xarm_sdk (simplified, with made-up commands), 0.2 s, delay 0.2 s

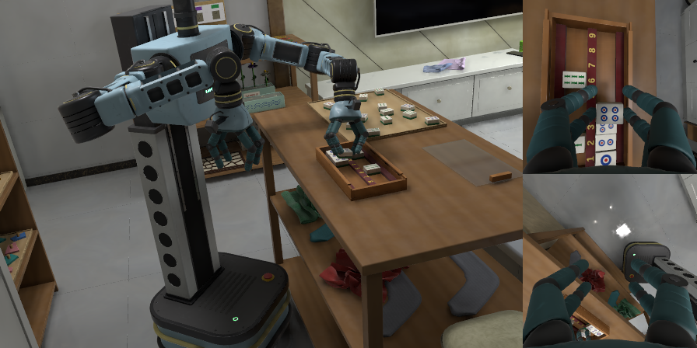R 373 -330 188, 0 0 -100, -100 -1 0, 56, tips 19 -36 131, 19 36 131, -19 36 131, -19 -36 131. L 500 32 76, 15 -42 -89, -75 -63 17, 33, tips 19 25 131, 19 -24 131, -19 -26 131, -19 26 131. Base. Camera 963 -1230 648, -46 78 -42, 88 46 -11
right.set_servo_cartesian([373.0, -329.7, 188.2, -179.7, 0.2, -89.2])
right.set_gripper_position(424)
right.move_thumb(18.6, -35.9, 130.8)
right.move_index(18.6, 36.0, 131.3)
right.move_middle(-18.6, 35.8, 130.7)
right.move_ring(-18.6, -35.9, 131.2)
left.set_servo_cartesian([500.3, 32.1, 76.5, 169.1, -24.5, -45.4])
left.set_gripper_position(248)
left.move_thumb(18.6, 24.6, 131.1)
left.move_index(18.6, -24.3, 131.1)
left.move_middle(-18.6, -25.9, 131.5)
left.move_ring(-18.6, 25.7, 131.4)
base.move(0.0, 0.0, 0.0)

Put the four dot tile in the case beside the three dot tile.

right.set_servo_cartesian([372.9, -329.7, 188.3, -179.7, 0.2, -89.2])
right.move_thumb(18.6, -35.6, 131.3)
right.move_index(18.6, 35.3, 131.2)
right.move_middle(-18.6, 36.1, 130.7)
right.move_ring(-18.6, -36.2, 131.2)
left.set_servo_cartesian([499.9, 32.8, 49.6, 168.7, -24.8, -45.3])
left.set_gripper_position(251)
left.move_thumb(18.6, 24.7, 131.3)
left.move_index(18.6, -24.6, 131.2)
left.move_middle(-18.6, -13.9, 128.5)
left.move_ring(-18.6, 14.8, 129.0)
base.move(0.1, 0.1, 0.0)
